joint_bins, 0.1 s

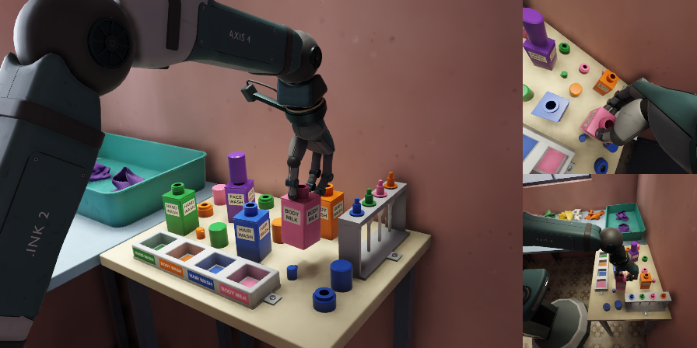R joints -3 27 79 57 10, 634 50 941, -34 8 -94, 93 -9 -35, 34, tips 15 21 124, 24 70 126, 7 71 125. Torso joints 469. Base. Camera 7 -395 1269, 71 61 -35, 63 -78 -7

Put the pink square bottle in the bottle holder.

125 115 145 122 126 51 128 128 128 128 128 128 128 128 128 128 128 128 128
